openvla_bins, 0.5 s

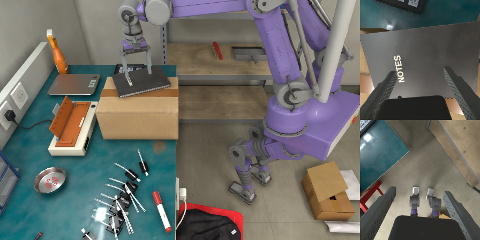R 62 -532 1178, -1 71 70, 70 -49 51, 80. L -165 -187 1004, 0 71 70, 93 -25 26, 80. Camera 764, 1 -71 -70

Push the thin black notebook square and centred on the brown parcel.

128 128 128 128 128 128 255 136 71 176 128 128 128 255
